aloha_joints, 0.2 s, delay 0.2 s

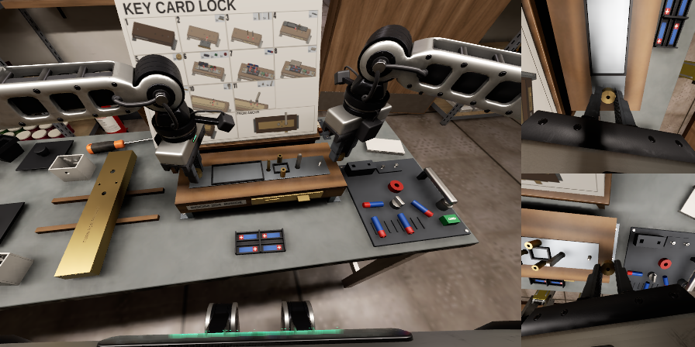R joints 82 47 -84 108 -95 92 -144, 426 -188 129, 0 -1 -100, 41 -91 1, 23. L joints 86 41 -94 112 -95 85 -26, 396 137 105, 0 0 -100, -99 13 0, 22. Torso joints 392. Base. Head -1 53. Camera 114 -1 469, 60 -1 -80, -2 -100 0
[1.501, 0.715, -1.638, 1.961, -1.665, 1.491, -0.447, 0.20, 1.436, 0.824, -1.469, 1.881, -1.661, 1.605, -2.515, 0.21, 0.392, 0.000, 0.000, 0.000, -0.022, 0.922]

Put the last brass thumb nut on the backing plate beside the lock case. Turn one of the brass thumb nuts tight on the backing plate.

[1.523, 0.707, -1.660, 1.952, -1.647, 1.479, -1.366, 0.00, 1.435, 0.722, -1.478, 1.859, -1.668, 1.601, -2.708, 0.00, 0.392, 0.000, 0.000, 0.000, -0.023, 0.922]
